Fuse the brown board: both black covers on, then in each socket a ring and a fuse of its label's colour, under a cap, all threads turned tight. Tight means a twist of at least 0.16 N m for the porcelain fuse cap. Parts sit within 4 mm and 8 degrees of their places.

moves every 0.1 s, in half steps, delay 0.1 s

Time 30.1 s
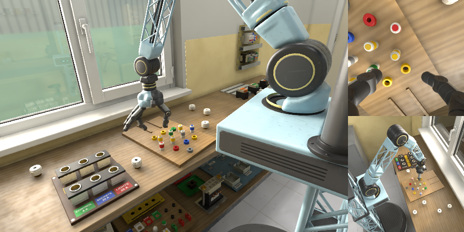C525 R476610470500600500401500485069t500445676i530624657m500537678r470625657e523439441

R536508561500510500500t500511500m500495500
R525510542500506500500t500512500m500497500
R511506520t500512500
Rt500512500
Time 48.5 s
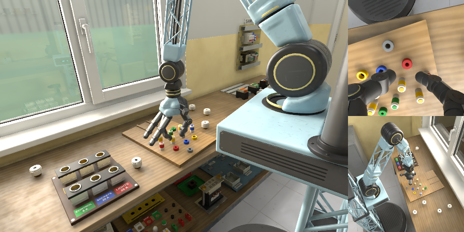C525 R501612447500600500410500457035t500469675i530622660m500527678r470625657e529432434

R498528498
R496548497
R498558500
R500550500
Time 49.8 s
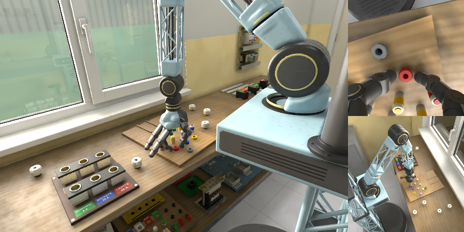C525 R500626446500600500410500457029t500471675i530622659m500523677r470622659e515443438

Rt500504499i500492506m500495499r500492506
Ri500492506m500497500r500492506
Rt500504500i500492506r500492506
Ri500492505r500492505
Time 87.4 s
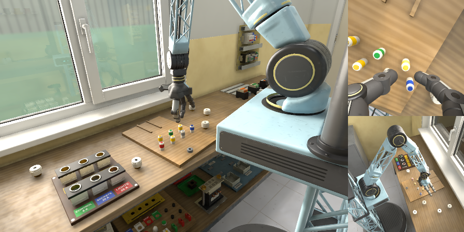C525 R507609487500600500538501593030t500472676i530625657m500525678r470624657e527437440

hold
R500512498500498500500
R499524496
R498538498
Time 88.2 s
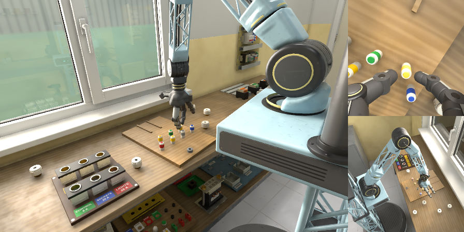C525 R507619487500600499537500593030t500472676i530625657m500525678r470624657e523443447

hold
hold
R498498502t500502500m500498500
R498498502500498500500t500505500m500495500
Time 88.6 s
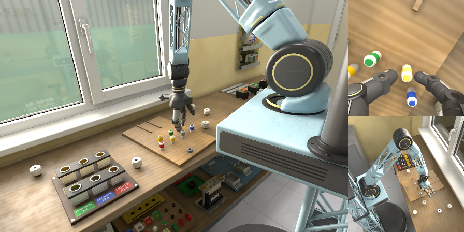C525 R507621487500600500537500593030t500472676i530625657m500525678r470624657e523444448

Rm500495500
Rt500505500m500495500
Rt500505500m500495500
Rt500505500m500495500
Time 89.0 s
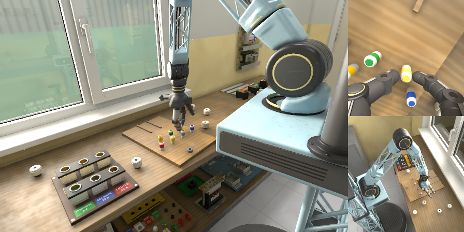C525 R507621487500600500536500593021t500477676i530625657m500521678r470624657e523444448

Rt500501500m500498499
R500498500t500503498i500497502m500493497r500498502
R500490502t500506497i500493506m500489495r500493506
R500478500t500507497i500493506m500488495
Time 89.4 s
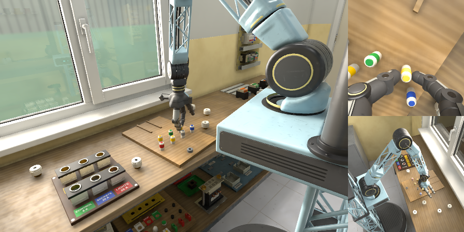C525 R507621487500600500536500593018t500478676i530624658m500520678r470624657e523444448

R500462500i500492506r500492506
R498448498t500507498i500492506r500492506
R487432492i500492506m500489496r500492506
R470422480i500492505r500492505
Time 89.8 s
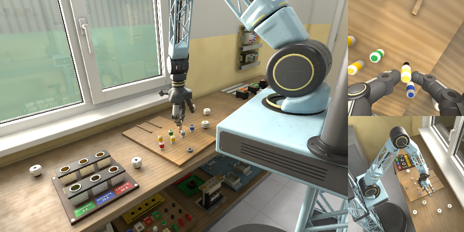C525 R506613487500600500537500593016t500479675i530614665m500518678r470615664e525439443

R443440462i500492505r500492505
R420466447i500492505r500492505
R409488439500498498500i500492505r500492505
R408494435i500493504r500492504
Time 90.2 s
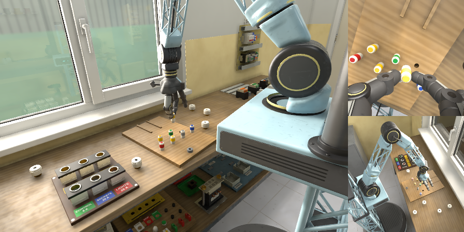C525 R496601479500600500537500593016t500479675i530605671m500519678r470606671e524432428

R408498435
R408500437
R408500437i500498501r500496502
R410500437
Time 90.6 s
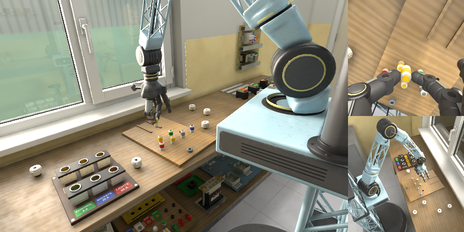C525 R476600466500600500536500593016t500479675i530599675m500519678r470598675e515434416

R410500437
R408500437
R408500435
R408500437500498502500
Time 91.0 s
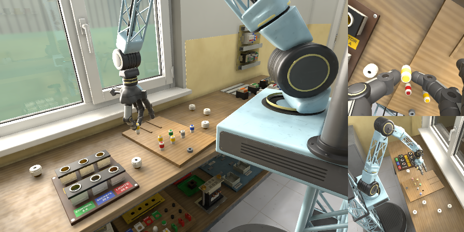C525 R456600452501600500536500593016t500479675i530598675m500519678r470595677e507438406

R408500437
R410502437
R411502440
R419502445
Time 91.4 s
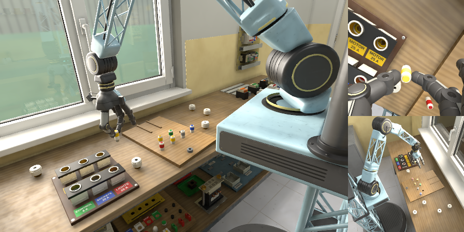C525 R436600439500600500535500594016t500479675i530598676m500519678r470595677e499444397

R439502458
R459502472
R482502487
hold
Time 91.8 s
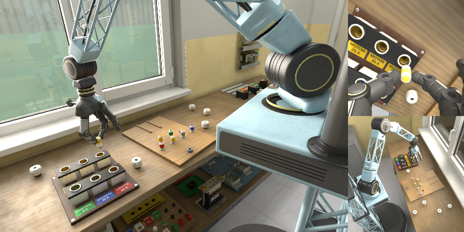C525 R422601429500600500535500594016t500479675i530598676m500519678r470595677e494449391

R500500500
hold
R500502500
R502512500
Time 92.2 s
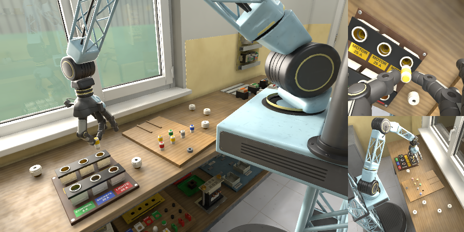C525 R421601429500600500535500594016t500479675i530598676m500519678r470595677e493450391

R502526502
R502542502
R502550500
R502542500
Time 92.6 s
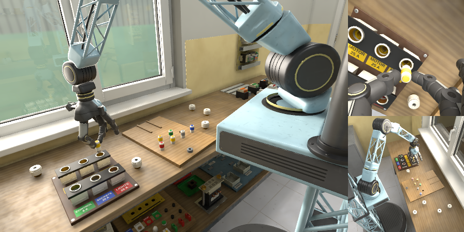C525 R422606429500600500535500594016t500479675i530598676m500519678r470595677e491452391

R502530502
R500522502
R500518500
R500510498
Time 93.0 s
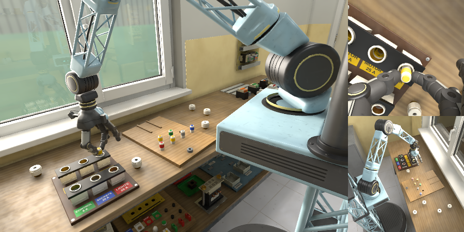C525 R422614429500600500535500594016t500479675i530598676m500519678r470595677e488457393

hold
hold
R500500500
Rt500505498m500492497
R500500500500498500500t500502499m500497499
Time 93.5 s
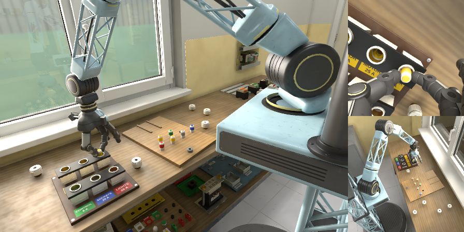C525 R422615429500600500535500594016t500479675i530598676m500519678r470595677e487457393

Rt500499500m500501500
R500500500500498500500
Rt500499500m500501500
Rt500499500
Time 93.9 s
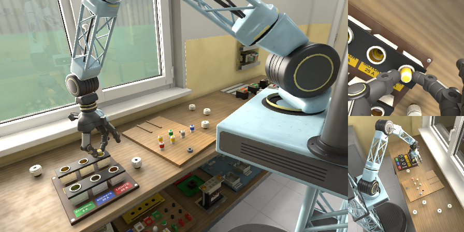C525 R422615429500600500534500594019t500478676i530598676m500520678r470595677e487457393

R500496500t500497500m500503500
R500482500t500495500m500504500
R506464503t500496500i500503498r500504498
R526448514i500515491r500516491
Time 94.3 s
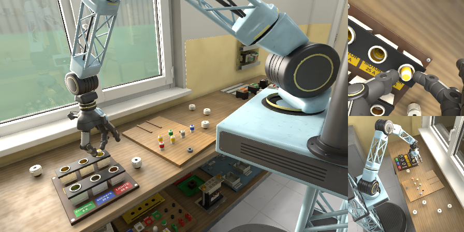C525 R422613429500600500534500594025t500475676i530598676m500523678r470595677e488457393

R551444529i500520487r500523486
R573458544t500499500i500519487m500501500r500522486
R588476552i500514490r500515489
R596490555i500509493r500509493
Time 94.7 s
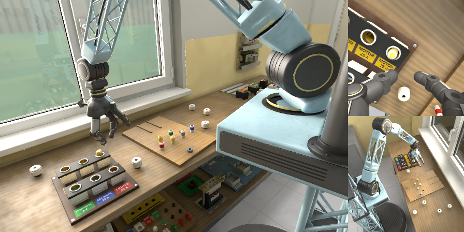C525 R434603436499600500534500594029t500473676i530617663m500525678r470618663e496447395

R598496555
R598498555i500502498r500503497
R596500555
R598500553i500501499
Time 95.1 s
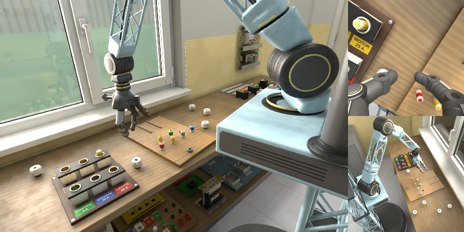C525 R454602447499600500534500594029t500473676i530624658m500525678r470623658e505439404

R596500553r500504496
R598500553r500505496
R596500555500498498500
R598500555
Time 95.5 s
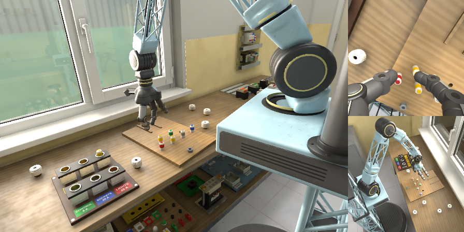C525 R475602459499600500533500594029t500473676i530625657m500525678r470623659e514434414

R598498555r500501499
R598498555
R596500555
R594504553
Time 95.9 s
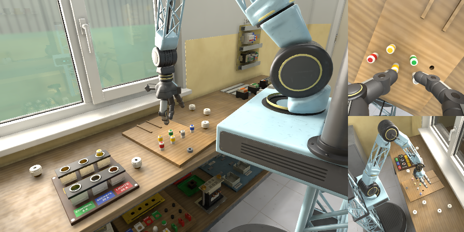C525 R496602471500600500533500594029t500473676i530625657m500525678r470625657e524431424

R594508553
R592516553
R584524548
R558530532
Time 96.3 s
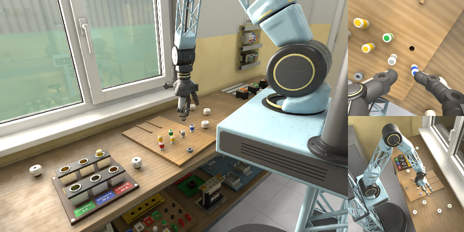C525 R516605482500600500533500594029t500473676i530625657m500525678r470625657e533430436

R530528516
R511518506
hold
hold
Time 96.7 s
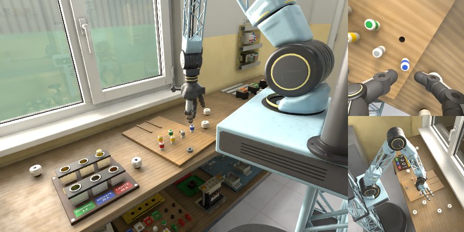C525 R522610485500600500533500594030t500473676i530625657m500525678r470625657e536433444

hold
R498510498
R499522496
R499538496
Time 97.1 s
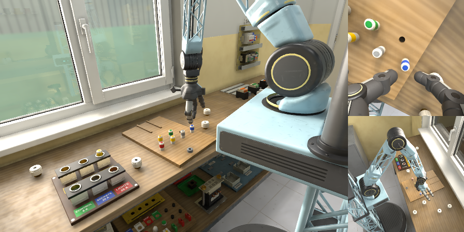C525 R522611485500600500533500594030t500473676i530625657m500525678r470625657e535434444

R499548496
R500542498
R500530500
R500514500
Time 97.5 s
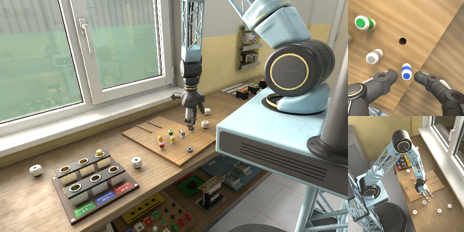C525 R522620485500600500533500594030t500473676i530625657m500525678r470625657e532440451

hold
hold
R500498500500498500500t500501500m500498500
Rt500505500m500495500
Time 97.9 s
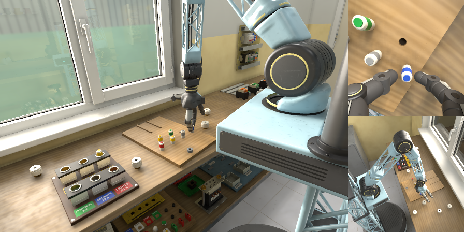C525 R522621484500600500533500595029t500473676i530625657m500525678r470625657e532441453

R500500502500498500500
R500500500t500505500m500495500
Rt500505500m500495500
Rt500505500m500495500
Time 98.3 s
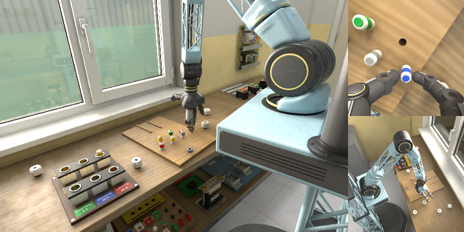C525 R521621485500600500531500595020t500477676i530625657m500520678r470625657e532441453

Rt500501500m500498500
R500498500t500503499i500498502m500494498r500498502
R500490500t500505498i500493506m500489496r500494505
R500478500t500507497m500488495r500493506
R500466500i500492506r500493506
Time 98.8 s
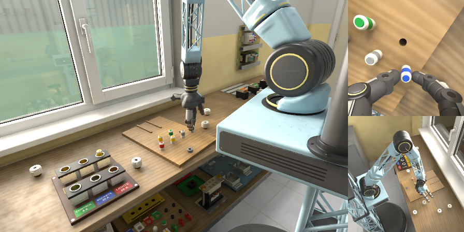C525 R521620485500600500531500595017t500478676i530623659m500519678r470623658e532440452

R498454498t500508497i500492506m500487495r500492506
R495432495i500492506r500492506
R486416486i500492505r500492506
R465428463i500492505m500488496r500492505
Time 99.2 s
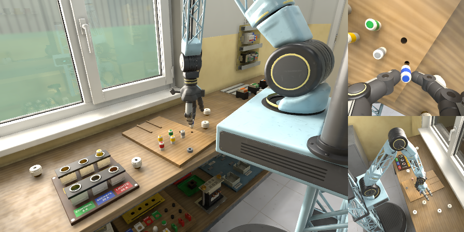C525 R521610484500600500532500595016t500479676i530613666m500518678r470613666e535433443

R441452442i500492505
R427474430i500492505r500497502
R424486423500498500500i500492504r500495503
R426496423
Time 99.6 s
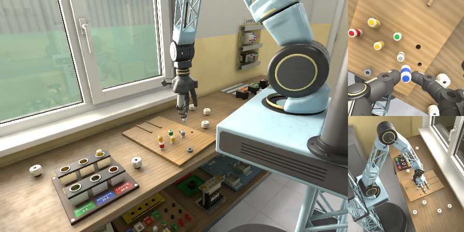C525 R510598473500600500532500595016t500479676i530604672m500518678r470606671e534426426

R425500425i500496502r500497501
R423500425i500496502r500499501
R424500423498498500500r500498501
R426500423
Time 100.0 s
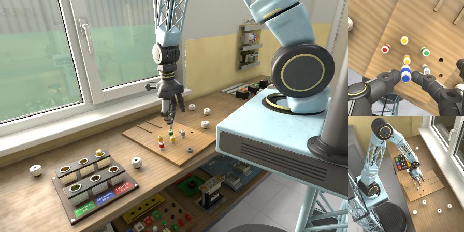C525 R494598457500600501531499595016t500479676i530597675m500518678r470602673e527426414

R423500425r500501499
R423500425r500500499
R426500423500498502500r500499500
R426500423
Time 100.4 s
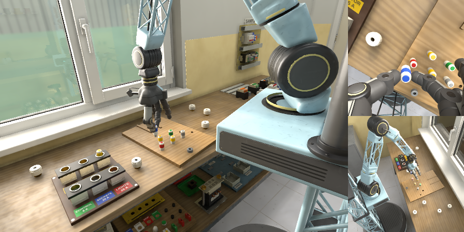C525 R475598439500600500530500595016t500479676i530595676m500518678r470601674e519429400

R425500425r500495502
R425500425
R423500425
R423498425500498500500
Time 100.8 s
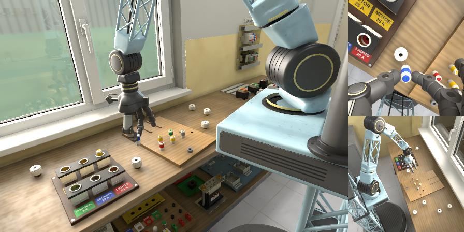C525 R461598424500600500529500596016t500479676i530595676m500518678r470597675e514431392

R426500423
R424502423
R425502425
R427504428
